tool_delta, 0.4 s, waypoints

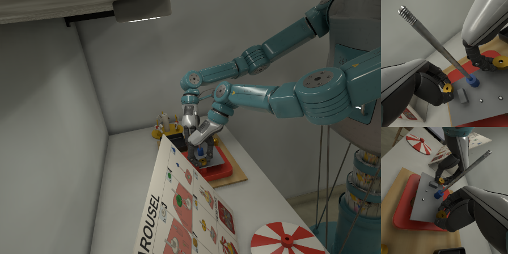R -44 459 813, 0 100 1, -27 1 -96, 17, tips 17 31 124, 24 63 125, 7 64 125. L -19 458 690, 0 100 1, 90 -1 44, 18, tips 14 -30 124, 24 -63 125, 6 -62 125. Base. Camera 1338, -6 44 90, 99 13 0

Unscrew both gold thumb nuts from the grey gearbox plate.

R500501499499499480485t499511497i499497499m500495498 L500500500501500480485t503490497i499504498m500503499 B500500500
